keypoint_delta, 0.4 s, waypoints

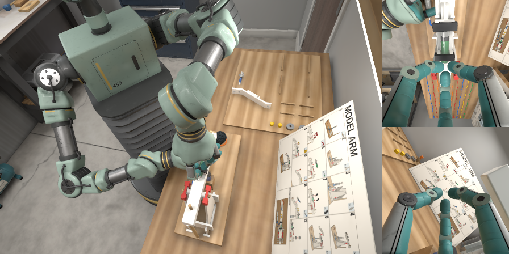R -4 657 376, 99 -6 14, 10 -50 -86, 11, tips 0 -14 147, 12 7 146, -12 7 146. L -51 521 248, -2 100 -5, 97 3 25, 8, tips 0 13 146, 10 -6 145, -10 -6 145. Base. Camera 799, -11 81 58, 99 13 0

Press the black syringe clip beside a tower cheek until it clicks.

R532497505499500499499500499t500500499i500500500m500500500 L499502495509499513496500510t500502501i503498502m497498502 B500500500
